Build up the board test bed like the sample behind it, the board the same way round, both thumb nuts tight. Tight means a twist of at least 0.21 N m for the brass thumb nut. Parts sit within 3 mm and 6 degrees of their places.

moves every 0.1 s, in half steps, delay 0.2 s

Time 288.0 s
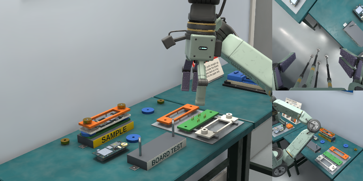C519 R532582469490599490496510599120e556563553

hold
B505503500
B516509500
B529517500
B537521499
B538521499
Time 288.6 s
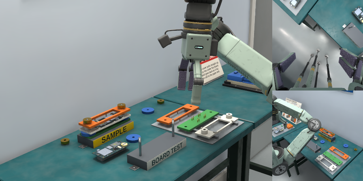C519 R523582471490599490496510599120e550563555

B528516500
B512507500
hold
hold
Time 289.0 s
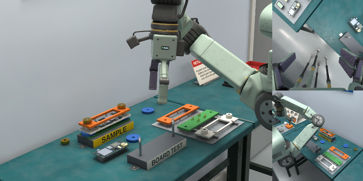C519 R511582475491599490496510599120e536563558

hold
hold
hold
hold
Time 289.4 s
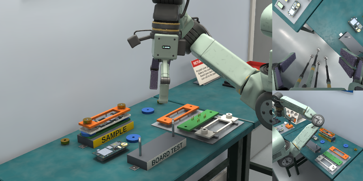C519 R513582474490599490496510599120e537563558

R513514535506492501496
R527528571510486502489e552512555
R537538599513480505500e582514578
R541540610516478503489e606508580
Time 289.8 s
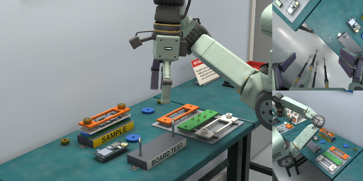C519 R516586484489599494490505599110e542565564

R542544615518476502500e626506576
R546544619518476502490e644504567
R546542617518476502500e646508554
R544544617518476500490e658504538
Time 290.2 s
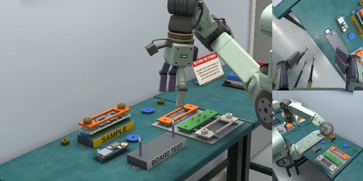C519 R526595509487599504472493596097e568567580

R544546619518476500500e663510522
R544544619518476500491e662514506
R544544617521476498500e654518494
R546544619521476498490e654516476
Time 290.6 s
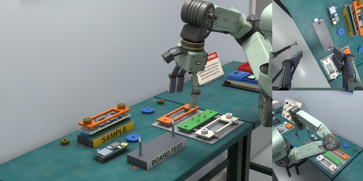C519 R534603530485598513458482589087e602570586

R544542615519476498500e645520466
R544542617519476498490e626530460
R544544619521478496500e615528454
R544544619519478496491e601538455
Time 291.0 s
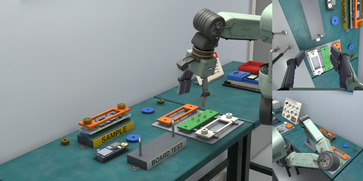C519 R544613555484596523442472577073e633576579

R540548616516478493500e576554468
R535554611506480491500e551564482
R517564587483486484500
R500572559462492476500
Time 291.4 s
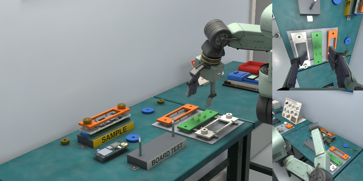C519 R553623580484594529430469564065e650586572

R489566535458496475500
R490548520467500481500e456496528
R494524509484502491500e479490512
hold
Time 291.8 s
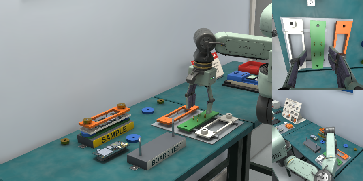C519 R552637589500600501425500566065e642591578

R498500500500500500500
hold
R498502500
R500512500
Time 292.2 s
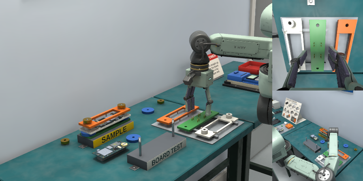C519 R552638589500600500425500566065e641590579

R500522500
R500528500
R500528500
R500520500
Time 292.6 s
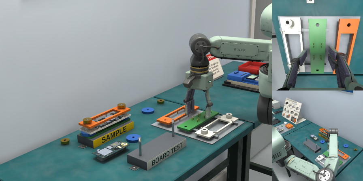C519 R552641589500600500425500566065e641592579

R500512498
hold
R500502500
hold
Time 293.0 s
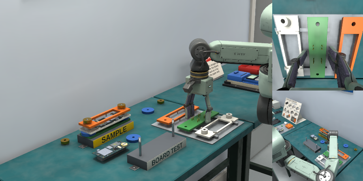C519 R552645589500600500425500566065e641593579

R500500500500500500480
hold
hold
hold
hold
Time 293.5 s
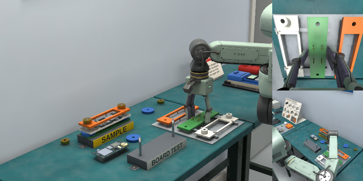C519 R552645589500600500425500566054e641593579

hold
hold
R500500500500500500490
hold
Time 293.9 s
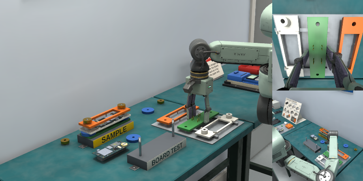C519 R552645589500600500425500566052e641593579

hold
hold
hold
R498472500
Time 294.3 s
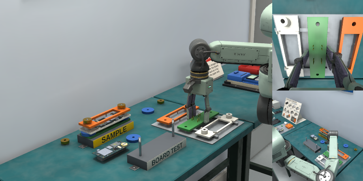C519 R552645589500600500425500566051e641593579

R496440497
R483412484
R468400467e468412498
R444416444e449402500
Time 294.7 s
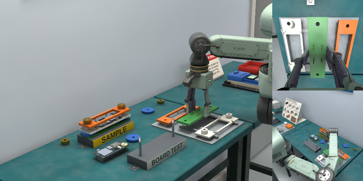C519 R551634588500600500425500566051e640588579

R425444424
R414474411e411470527
R410490411e398484529
R408498408
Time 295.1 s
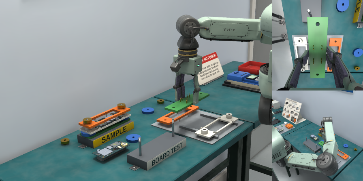C519 R536621573500600501425500566051e625572582

R409500406
R412500409e384488509
R415500414e383498505
R427500428e395518506
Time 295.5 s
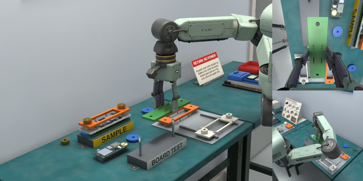C519 R515620551501600500425500566051e601568585

R447500447e420522502
R471500472
hold
hold
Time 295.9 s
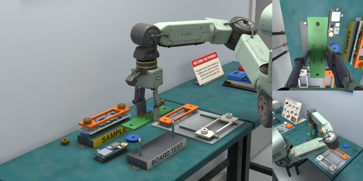C519 R505621542500600500425500566051e583570585

hold
hold
hold
R517496487
R532498474
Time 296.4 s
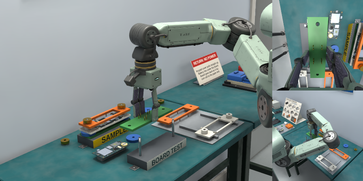C519 R505621542500600500425500566051e583571585

R535504468
R530514473498500500500
R517520485
R507520495
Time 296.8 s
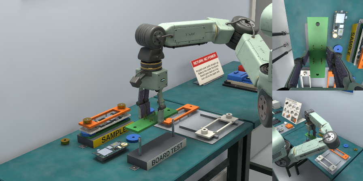C519 R511621537500600500425499566051e587570586

R502518500
R500516500
R500510500
hold
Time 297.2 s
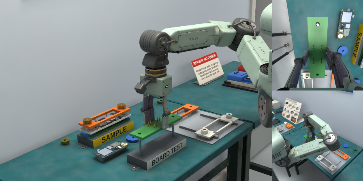C519 R512626536500600499425500566051e587572586

hold
hold
R500526500
R500550500
R500560500
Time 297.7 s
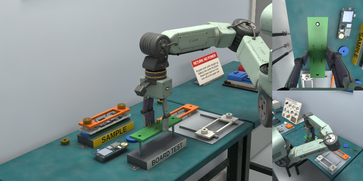C519 R512627536500600500425500566051e587573587

R500554500
R500538498
R500520500500500500512
R500508500
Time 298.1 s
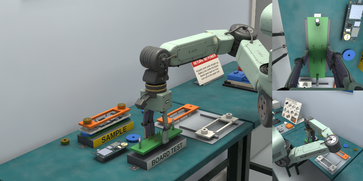C519 R512640535500600499425500566051e586578588

hold
hold
hold
hold
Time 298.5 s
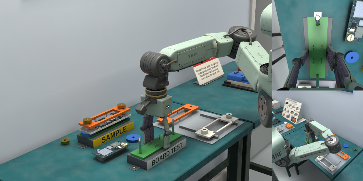C519 R512641535500600499425500566064e586578588

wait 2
R497474504502500502504
R491450515503500505506
R471446545506500509500
R450460576509500516500
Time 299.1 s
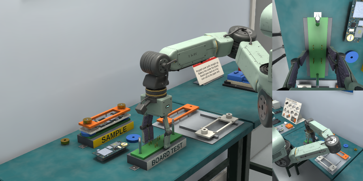C519 R512637536499600500425499566067e587576588

R434472597512500521500
R434486597511500516500
R441518580502500502500
R457552551493500486500
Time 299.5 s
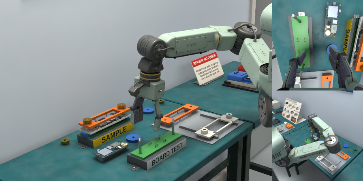C519 R501629552488599507426486565070e590576588

R472562529490500480500
R485552511489500482500
R496530501494500489500
hold
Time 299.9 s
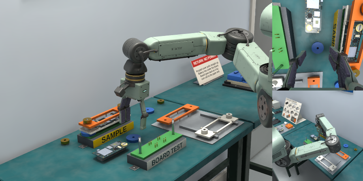C519 R493638562497600501425497566070e580582588

hold
hold
R500518500
R500534500
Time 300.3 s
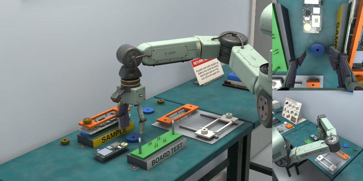C519 R493641562500600500425500566070e579582588

R500538500
R500532500
R500520500
R500512500
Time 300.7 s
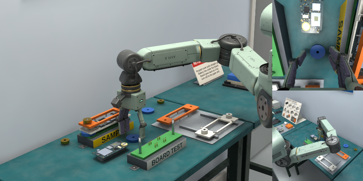C519 R493647563500600500425500566070e579585589

hold
hold
R500500500500500500473
hold
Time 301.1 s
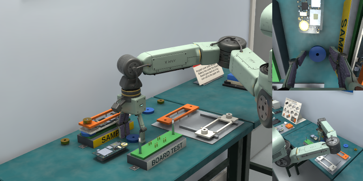C519 R493649562500600500425500566070e579586589

hold
hold
hold
hold
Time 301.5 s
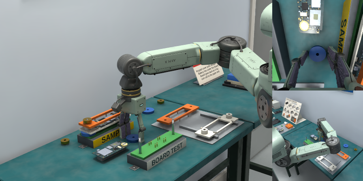C519 R493649562500600500425500566054e579586589

hold
hold
R500504500500500500492
hold
hold
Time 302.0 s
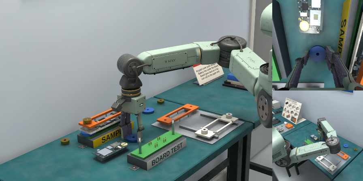C519 R493649562500600500425500566048e579586589

hold
hold
R500482498
R502458492
R507438467
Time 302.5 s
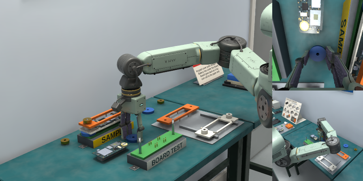C519 R493648562500600500425500566048e579585589

R511434437
R511440413
R514448401
R515450395
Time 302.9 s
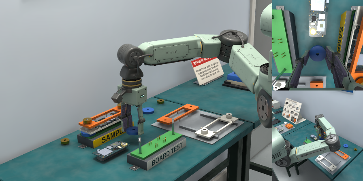C519 R494636553500600501425499566048e577578587

R514452397
R513454403
R513462413
R510486439
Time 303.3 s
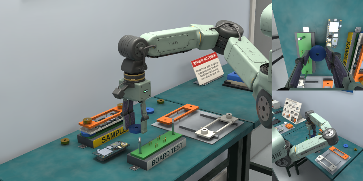C519 R497625531500600501425499566048e570569582

R505510466
R500516488
hold
hold
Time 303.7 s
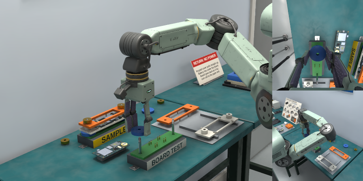C519 R499624520500600500425500566048e566567580

hold
R500506502
R500510500
R500512500
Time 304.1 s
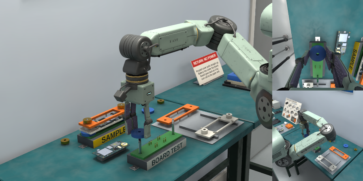C519 R499624520500600500425500566048e566568580

R500510500
R500508500
R500506500
R500504500
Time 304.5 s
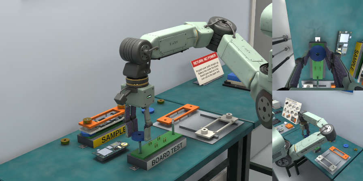C519 R499627520500600500425500566048e566569580

hold
hold
R500522500
R500544500
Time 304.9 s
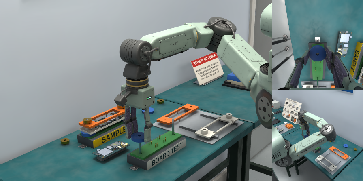C519 R499627520500600500425500566048e566569580

R500554500
R500548500
R500534500
R500518500500500500514
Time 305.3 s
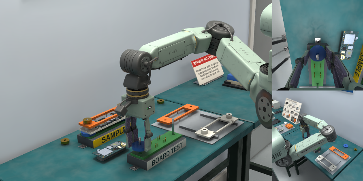C519 R499638520500600500425500566048e565573581

hold
R500502500
hold
hold
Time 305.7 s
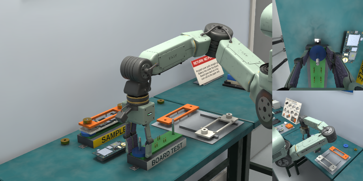C519 R499640520500600500425500566062e565574582

hold
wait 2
R501476504502500502503
R503454517505500505505
R508452553511500508500
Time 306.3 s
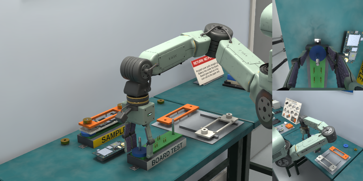C519 R499636521499600501425499566064e565573582

R511466588515500509500
R514480613516500511500e584500521
R517488620518500514500
R518490624520500514500
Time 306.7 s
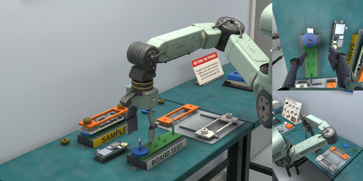C519 R501630536493599510425488565067e578570584

R516490624520500512503
R516490624520500512500
R516490624520500514500
R518490624520500514500
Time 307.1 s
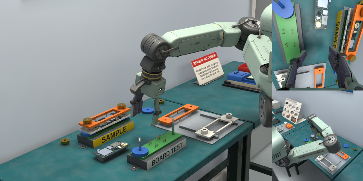C519 R505628563483596523427472563070e597571586

R516490624520500514500
R517490622520500514500
R517490622520500514500
R517492622518502512500
